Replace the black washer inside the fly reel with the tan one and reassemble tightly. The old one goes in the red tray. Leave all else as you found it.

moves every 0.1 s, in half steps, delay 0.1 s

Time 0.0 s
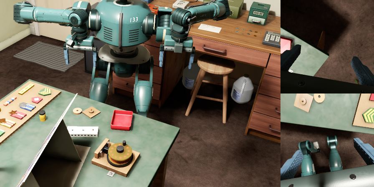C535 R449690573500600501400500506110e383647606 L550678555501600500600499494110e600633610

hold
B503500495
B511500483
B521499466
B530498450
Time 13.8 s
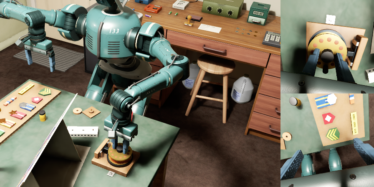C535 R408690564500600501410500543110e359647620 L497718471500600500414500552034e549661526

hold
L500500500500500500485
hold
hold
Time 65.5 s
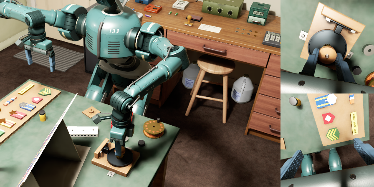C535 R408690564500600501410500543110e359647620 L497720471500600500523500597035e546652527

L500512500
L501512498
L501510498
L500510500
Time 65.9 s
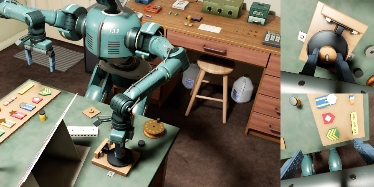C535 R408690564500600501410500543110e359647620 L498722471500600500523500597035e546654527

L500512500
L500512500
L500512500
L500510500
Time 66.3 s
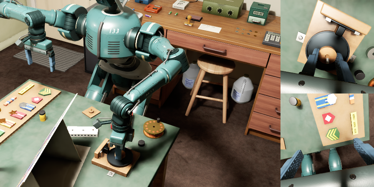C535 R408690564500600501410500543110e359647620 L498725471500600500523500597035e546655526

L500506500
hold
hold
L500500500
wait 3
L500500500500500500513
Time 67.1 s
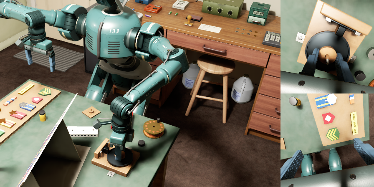C535 R408690564500600501410500543110e359647620 L498725471500600500523500597035e546655526

hold
hold
hold
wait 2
L500490500
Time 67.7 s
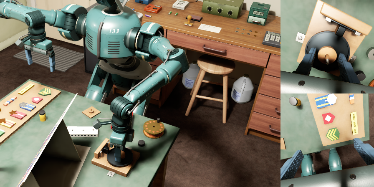C535 R408690564500600501410500543110e359647620 L498725471500600500523500597048e546655526

L500478500500500500503
L500456500
L501442506
L502444528
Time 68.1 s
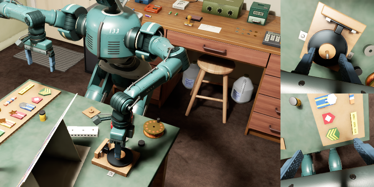C535 R408690564500600501410500543110e359647620 L498720471500600500523500597051e547653527

L506460555500498500500
L509478582e558474528
L512496598500496500500e563480532
L511512600501496498500
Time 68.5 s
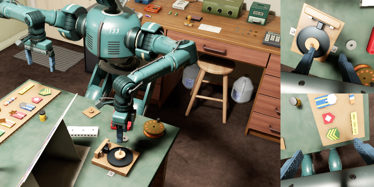C535 R408690564500600501410500543110e359647620 L499711484500600499522501598051e555648531

L509526589503496499500
L505548559e533528506
L502562528e518538495
L502558508e503528492
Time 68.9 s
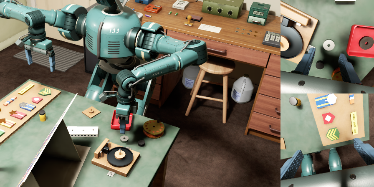C535 R408690564500600501410500543110e359647620 L500718500500600500520500598051e566649536

L500540500
L500518500
L500506500
hold
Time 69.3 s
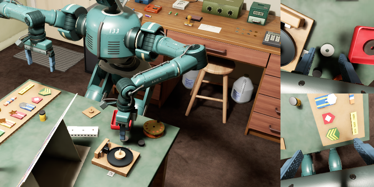C535 R408690564500600501410500543110e359647620 L500725500500600500520500598051e566653534

hold
L500512500
L500526500
L501534498
L499530497
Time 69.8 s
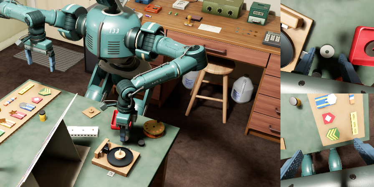C535 R408690564500600501410500543110e359647620 L500728500500600500520500598051e565654534

L500518500
L500506500
hold
L500500500500500500472
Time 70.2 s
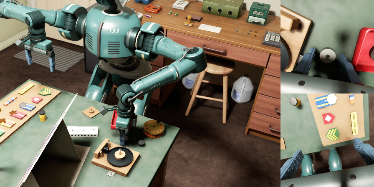C535 R408690564500600501410500543110e359647620 L500732500500600500520500598051e565656533

hold
hold
hold
hold
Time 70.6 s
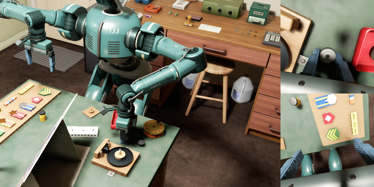C535 R408690564500600501410500543110e359647620 L500732500500600500520500598033e565656533

hold
L500500500500500500492
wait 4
L500488500
L500472500
L500452500
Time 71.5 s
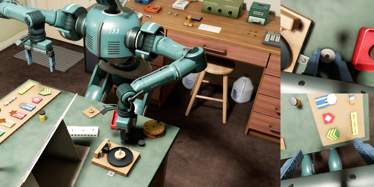C535 R408690564500600501410500543110e359647620 L500730500500600500520500598030e565656533

L500438500
L499430497e503474509
L498432492e495470507
L496444468500498500500
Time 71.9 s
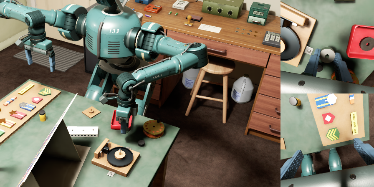C535 R408690564500600501410500543110e359647620 L501719500500600500520500598030e566652535

L493462439
L491480414500498500500
L491494401498496499500
L490506406498496499500
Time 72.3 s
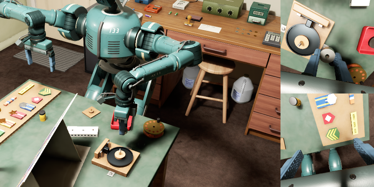C535 R408690564500600501410500543110e359647619 L499710486500600501518499598030e560649533

L493514419
L495520448497498501500e461510485
L498522474
L501516491
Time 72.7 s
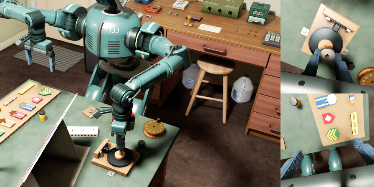C535 R408690564500600501410500543110e359647620 L498713471500600500516500599030e548652528

L501508498500500500500
hold
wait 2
L500502500
L498506499
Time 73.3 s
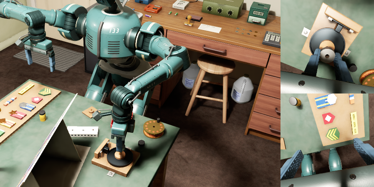C535 R408690564500600501410500543110e359647620 L498715471500600500516500599030e548652527

L498510499
L500510500
L500510500
L500510500
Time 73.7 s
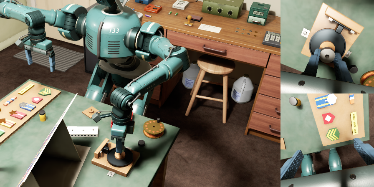C535 R408690564500600501410500543110e359647620 L498717471500600500516500599030e547653527

L500510500
L500510500
L500512500
L500512500
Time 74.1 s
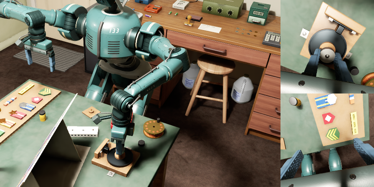C535 R408690564500600501410500543110e359647620 L498718471500600500516500599030e547654527

L500510500
L500510500
L500510500
L500510500
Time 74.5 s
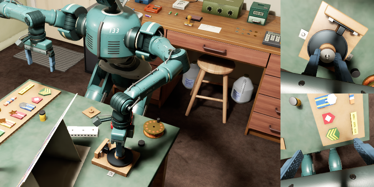C535 R408690564500600501410500543110e359647620 L498721471500600500516500599030e547655526

L500510500
L500510500
hold
hold
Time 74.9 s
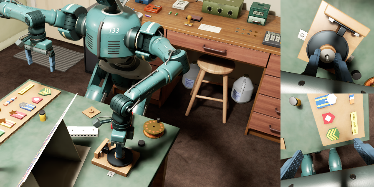C535 R408690564500600501410500543110e359647620 L498723471500600500516500599030e547656526

L500500500
hold
hold
hold
L500500500500500500512
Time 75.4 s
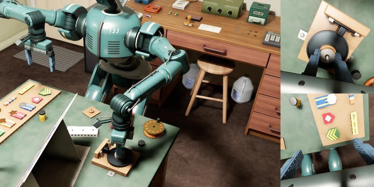C535 R408690564500600501410500543110e359647620 L498723471500600500516500599030e547656526

hold
hold
hold
hold
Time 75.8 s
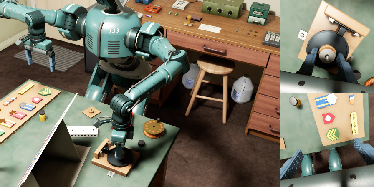C535 R408690564500600501410500543110e359647620 L498723471500600500516500599042e547656526

hold
L500490500
L502478501500500500540
L505456503500500500540
L509444511500500500540
L527454535500500500540
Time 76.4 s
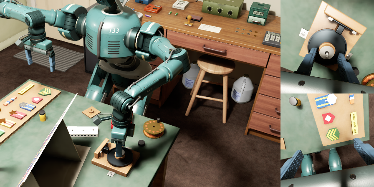C535 R408690564500600501410500543110e359647620 L498718471500600500516500599051e548654527

L547476562500498500540e576482531
L562492579500498500537
L565498586502498501500
L567502590503498499500
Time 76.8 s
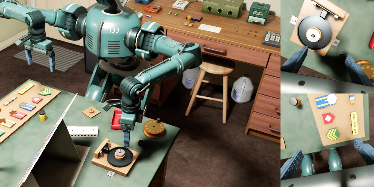C535 R408690564500600501410500543110e359647619 L505711480500600499516501599082e563651533

L567502590
L567502590501498498500
L566504587
L558518574503498499500
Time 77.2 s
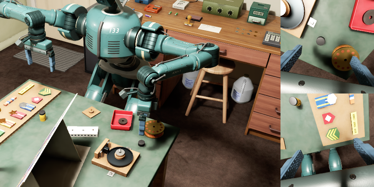C535 R408690564500600501410500543110e359647620 L520711501500600499514501599106e582657545

L547534559
L527540535
L510534514
L503518502
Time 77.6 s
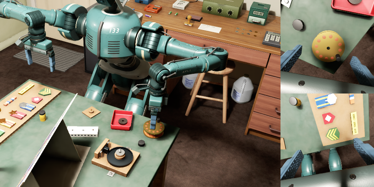C535 R408690564500600501410500543110e359647620 L530717514500600500513500599106e593666556

L502506501
hold
hold
L498510499
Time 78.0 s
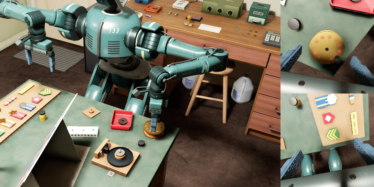C535 R408690564500600501410500543110e359647620 L530719514500600500513500599106e593667556

L498522499
L501534498
L501540498
L500538500
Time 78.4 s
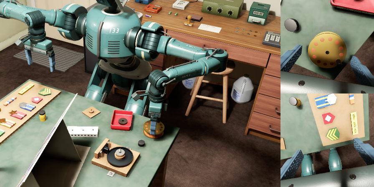C535 R408690564500600501410500543110e359647620 L530723514500600500513500599106e593668556

L500528500
L500514500
hold
hold
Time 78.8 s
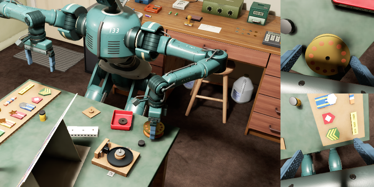C535 R408690564500600501410500543110e359647620 L530729514500600500513500599106e593668556

L500500500498500499468
hold
hold
hold
hold
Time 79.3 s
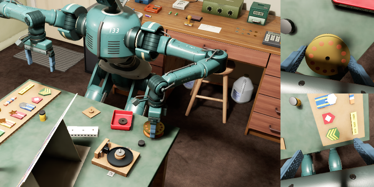C535 R408690564500600501410500543110e359647620 L530729514500600500513500599084e593668556

hold
hold
hold
L500488500502500501490
L500472500
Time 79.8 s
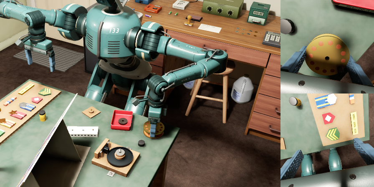C535 R408690564500600501410500543110e359647620 L530729514501600500513500599081e593668556

L500452500
L500436500
L498428499
L493430493
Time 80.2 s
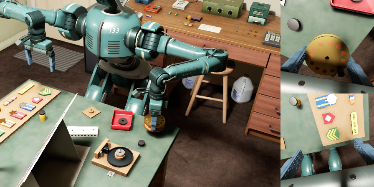C535 R408690564500600501410500543110e359647620 L530718514500600500513500599081e593668556

L477446470
L460464445e456452455
L445482428e442444447
L436492417497498501500
